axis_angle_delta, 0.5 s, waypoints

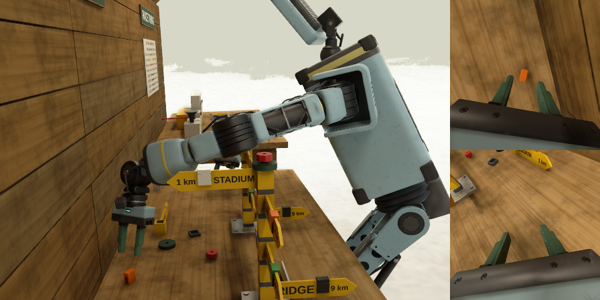R 583 -147 77, 8 72 -69, 99 -11 0, 58. L 576 568 94, 2 31 -95, 100 -10 -1, 44. Base. Camera -49 1439 610, 35 -91 -23, -94 -35 -4

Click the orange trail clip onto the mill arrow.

right position: 0.0 0.0 0.0
left position: 0.0 0.5 -1.3; rotation: 0.00 -0.99 -0.13 0.3
